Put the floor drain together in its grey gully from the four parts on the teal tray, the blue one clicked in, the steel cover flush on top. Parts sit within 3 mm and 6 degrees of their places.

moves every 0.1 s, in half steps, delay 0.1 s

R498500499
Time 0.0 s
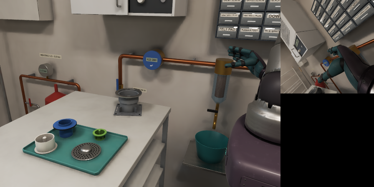C521 R591540460409499542538459583096t515488623i521606624m504606625r487607622l472604602e614470406

Rm500498500
Ri498500500m500481499r500489501l500498501
Ri496500500m500456485r500458494l502476507
Ri495500500m502445462r502437467l506446496
Rm502459456r503449447l507439468
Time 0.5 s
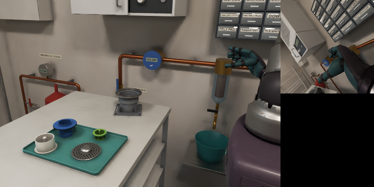C521 R591540460409499542538459583086t515488623i518605624m504572617r487577620l473589608e614470406

Ri498500500m502482469r502477457l505461455
Rl501489465
Rm500499494r500500496l500501484
Rt500501500i500499500m500500495r500501495
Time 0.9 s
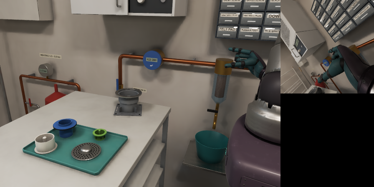C521 R591540460409499542538459583072t515488623i516605624m506543579r490540571l478538564e614470406

R492506501497494497500t500512501i500489501l501500497
R479518506491484495500t500514501i500488501
R458536511482468493500t500515501i500485501r500500499
R437552517475454486500t500513500i500486500
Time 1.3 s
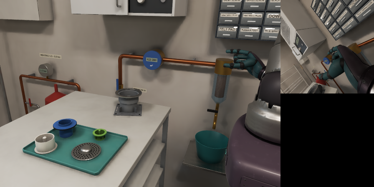C521 R589542461407502536533461586054t515500624i516594625m506544574r490540566l479539560e614470407

R422560517470446479500t500513500i500487500
R415562516467444474500t500513500i500488500
R409558514467444468500t500512500i500488500
R406552511469446465500t500510500i500488500
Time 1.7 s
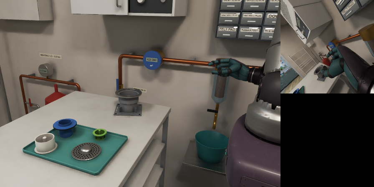C521 R573555463402519498494479598027t515517624i516575625m506543574r490540566l479539560e608472413

R400546506474448459500t500509500i500488500
R395540502476450455500t500509500i499496500
R391532498479452450500t500508500i500495500
R386524494485454447500t500504500i500497500
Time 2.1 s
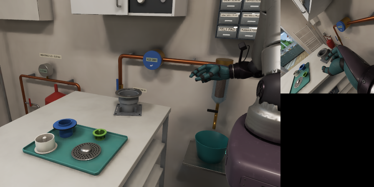C521 R558563462413538467464498593013t515527625i515566625m506543574r490540566l479539560e600471415

R379516487492456445500t500504499i500494499
R373510482499458443500t502517494i503481494m500500498r500500497l500500498
R365506476506460441500t501507498i501492498m500500499r500500499l500500499
R360506469513462442500t501513496i502488496m500500497r500500497l500500498
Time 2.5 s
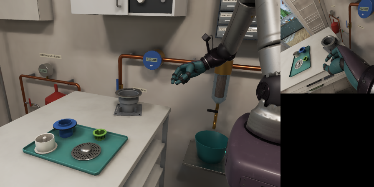C521 R537567459443560444442519579000t516538622i517553623m506543573r490540565l479539559e586467411

R355506459522464445500t499491503i498511503m500500502r500500501l500500501
R353506452529464451500m500500502
R353504447537466458500r500500502
R353502441541466464500
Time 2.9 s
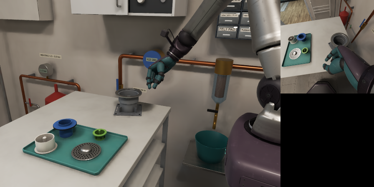C521 R512569452480581444433530568005t515533624i516561625m506543574r490540565l478539559e571465402

R355500435545468473500
R359502431547470480500
R363506426547470488500
R366508423548470497500
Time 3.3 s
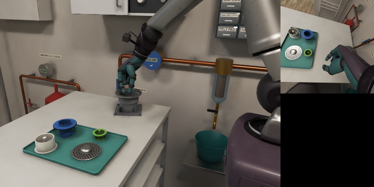C521 R487571442503594467425524562008t515531624i516562625m506544574r490540566l478539560e559464393

R370510421547470504500
R371510420546468511500
R375518418541468517500
R378526418537466521500
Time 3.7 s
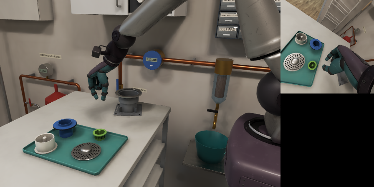C521 R463573429505600496414506551008t515531624i516562625m506544574r490540566l478539560e547467382

R385536419534466525500
R388542419530466529500
R398542425525468529500
R410540435519470527500
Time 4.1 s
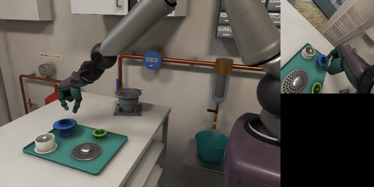C521 R441579415488598516406484530008t515531624i516562625m506544574r490540566l478539560e536472375

R430532447513474522500
R446524461508480518500
R470516477505486512500
R487508491
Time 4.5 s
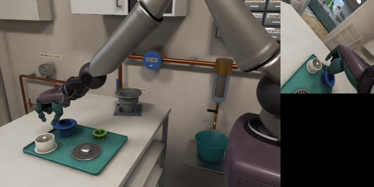C521 R428584406473594521406470514008t515531624i516562625m506544574r490540566l478539560e528479376

hold
R502498501499500502500
hold
hold
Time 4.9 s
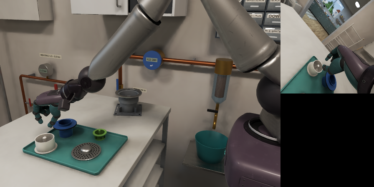C521 R426585405471593521406468512008t515531624i516562625m506544574r490540566l478539560e526481377

R496514505498500493500
R485538508497500479500
R475554510495500469500
R470554511496500465500
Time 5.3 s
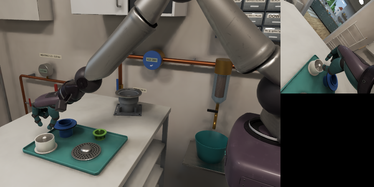C521 R425589406478596520404475512008t515531624i516562625m506544574r490540566l478539560e524483378

R477546509496500465500
R486538507496502465500
R495532503495502472500
R499526502
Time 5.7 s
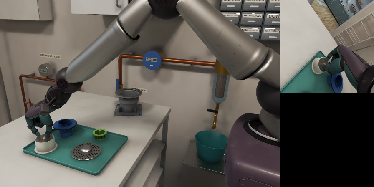C521 R421599407502599516401499514008t515531624i516562625m506544574r490540566l478539560e515494377

R502520501
R503514500
hold
R503502500
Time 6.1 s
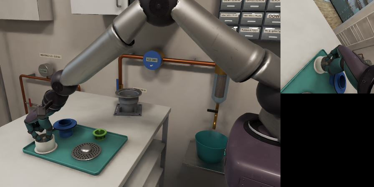C521 R421602407504599516401502514008t515531624i516562625m506544574r490540566l478539560e514496377

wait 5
R503496500
R504496501
hold
hold
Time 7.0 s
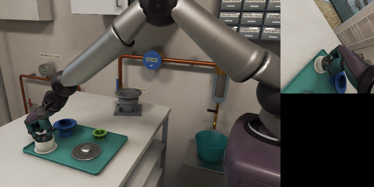C521 R421602407504599516401502514008t515531624i516562625m506544574r490540566l478539560e514496377

hold
Rt499505500i500496500
hold
Rt500505500i500496500
Rt500505500i500496500
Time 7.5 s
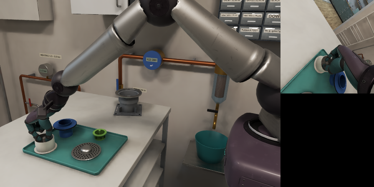C521 R421602407504599516401502514002t515535624i516559625m506544574r490540566l478539560e514496377

Rt500505500i500496500
Rt500501500i500499500
Rt501506498i501494498m500500499r500500499l501500499
Rt501511495i502489495m500500497r500500497l501500497
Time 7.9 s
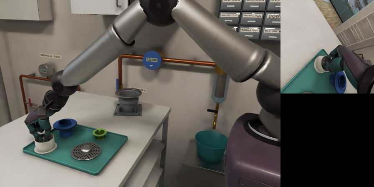C521 R421602407504599516401502514000t515536625i516558626m506544574r490540566l478539560e514496377

R503494500t502515494i503485494
R503482500t501513495i502488495m500500497r500500497l501500497
R503466500t501513496i502489496m500500497r500500497l501501497
R503446503500504500500t500499502i499502502m500500503r500500503l500500503
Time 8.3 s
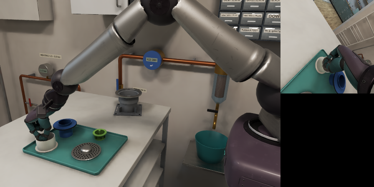C521 R421600407504599516401502514000t515542623i517552623m506544571r490540562l479539556e514495377

R505454504t500500502i500501502
R503472503500504500500t500501501i500499501
Rt500503499i500497499
Rt501511496i501490496m500500498r500500498l500501499
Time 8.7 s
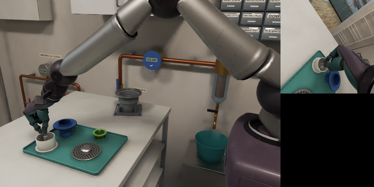C521 R422594407504599516401502516000t515541625i517554626m506544574r490540566l479539559e517492375

Rt502515494i503486494m500500497l501500498
R503500505t502510496i502490496
R504504511t501498499i500501499m500500501r500500501l501500500
R501510517t500489500i498509500m500500503r500500502l500500502
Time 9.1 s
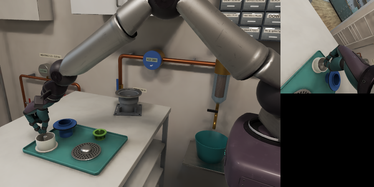C521 R422594408504599516401502516000t515542624i517553625m506544572r490540564l479539558e517492376

R501514517t500488501i498511501
R501520514500498500500
R502522507t500496500
R503524503
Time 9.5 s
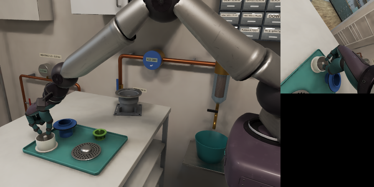C521 R421597410504599516401502515007t515531625i516563626m506544574r490540566l479539560e516494378

R503522500
R504518501
R504512501
hold
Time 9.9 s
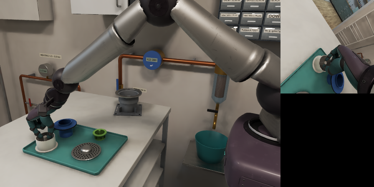C521 R421601411504599516401502515008t515531624i516563626m506544575r490540566l479539560e514496379

hold
hold
Rt500502501i500496500
Rt500504501i500494500
Rt500504500i500494500
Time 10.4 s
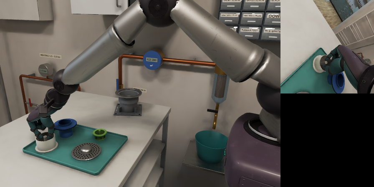C521 R422602411504599516401502515006t515531624i516561626m506544574r490540566l479539560e514496379

Rt500506500i501494500
Rt500502499i501497499
Rt501509497i502491496m500500498r500500499l500500499
Rt501515495i502484494m500500497r500500497l500500497
